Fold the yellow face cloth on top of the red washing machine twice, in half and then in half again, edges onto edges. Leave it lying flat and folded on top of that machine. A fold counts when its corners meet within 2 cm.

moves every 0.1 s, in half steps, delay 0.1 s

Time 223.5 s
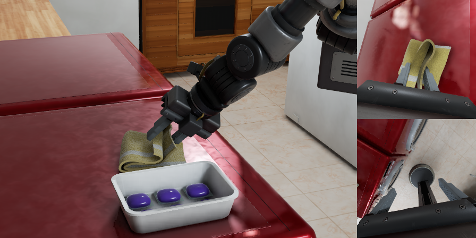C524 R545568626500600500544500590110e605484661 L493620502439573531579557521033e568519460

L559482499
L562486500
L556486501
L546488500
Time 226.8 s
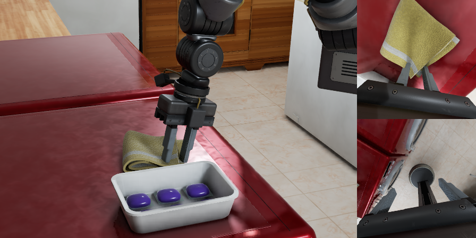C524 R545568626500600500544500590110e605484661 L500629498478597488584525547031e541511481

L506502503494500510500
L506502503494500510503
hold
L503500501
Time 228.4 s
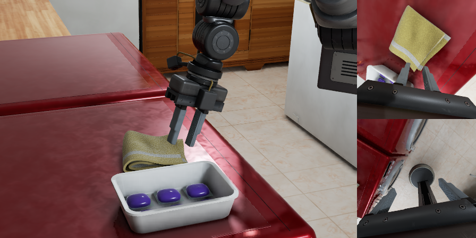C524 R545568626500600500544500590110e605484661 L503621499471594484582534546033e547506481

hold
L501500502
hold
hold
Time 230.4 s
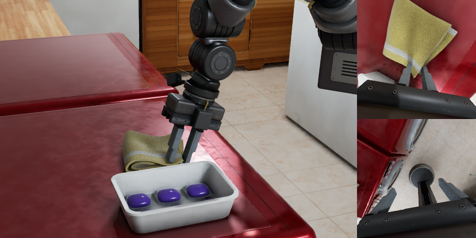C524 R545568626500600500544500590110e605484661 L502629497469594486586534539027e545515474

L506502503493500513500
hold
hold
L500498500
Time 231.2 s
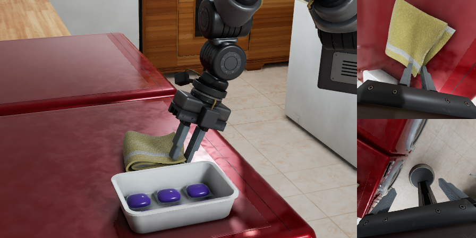C524 R545568626500600500544500590110e605484661 L502628497463591483583540538023e545514475

L509456504
L508464502
hold
L500498500
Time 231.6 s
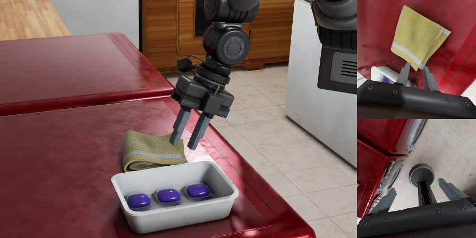C524 R545568626500600500544500590110e605484661 L504621498463591483583541538033e550508477

hold
hold
hold
hold
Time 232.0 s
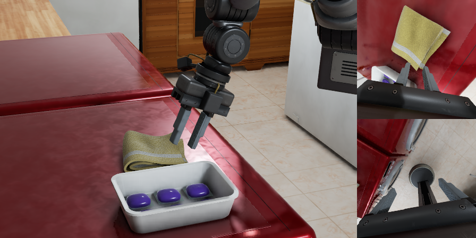C524 R545568626500600500544500590110e605484661 L504621498463591483583540538033e550508477

L513462507505512484526
L523424512509524467540e579466490
L528402514512530459540e580484476
L533402514511532457538e553504472
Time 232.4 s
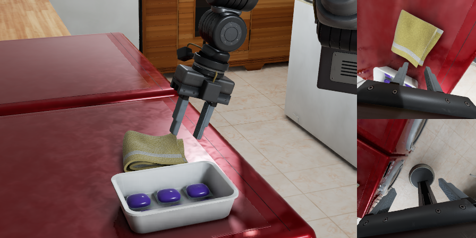C524 R545568626500600500544500590110e605484661 L507611499475596490592526529057e562504475

L527406512511528462500e530506483
L518416511508520470500e511500496
L508448507505510484500e501496502
Le498498501
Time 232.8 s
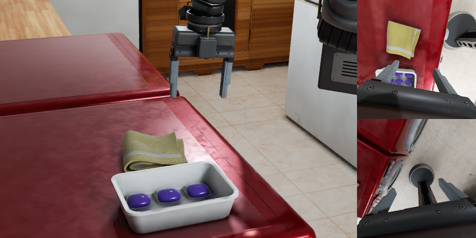C524 R545568626500600500544500590110e605484661 L512592502498600500599502513088e567504473

hold
hold
hold
hold
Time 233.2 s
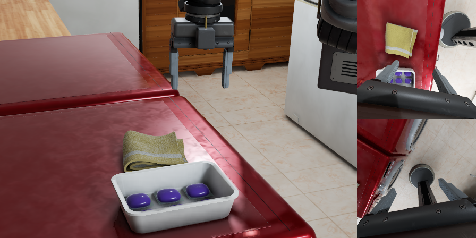C524 R545568626500600500544500590110e605484661 L512591502499600500599501513088e566504473

hold
hold
L500500500
hold
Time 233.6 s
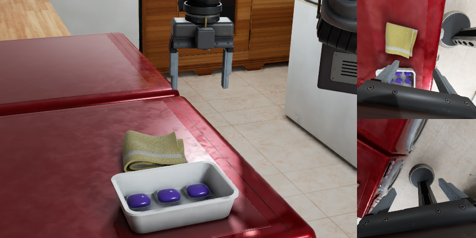C524 R545568626500600500544500590110e605484661 L512591502499600500599501513088e566504473

hold
hold
hold
hold
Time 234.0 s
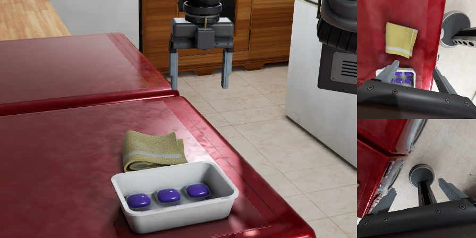C524 R545568626500600500544500590110e605484661 L512592502499600500599501513088e566504473

hold
hold
hold
hold
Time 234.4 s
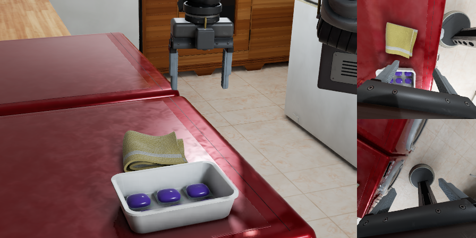C524 R545568626500600500544500590110e605484661 L512592502499600500599501513088e566504473

done
